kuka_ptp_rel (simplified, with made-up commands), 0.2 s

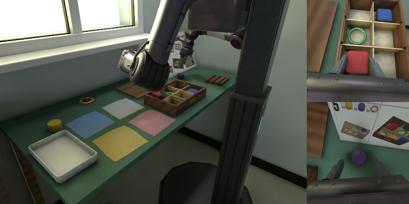R joints -9 27 24 99 -84 -54 58, 404 -393 102, 25 5 -97, 17 -99 0, 75. L joints 1 31 -36 103 -64 -30 11, 304 19 63, -4 -58 -82, -100 7 0, 57. Torso joints 810. Base. Camera -225 786 482, 53 -72 -45, -81 -59 0

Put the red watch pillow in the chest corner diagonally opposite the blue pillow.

L: PTP_REL {A1 -0.15, A2 -0.41, A3 -0.59, A4 -2.19, A5 1.74, A6 0.47, A7 -2.38}
L: GRIP(52.6)
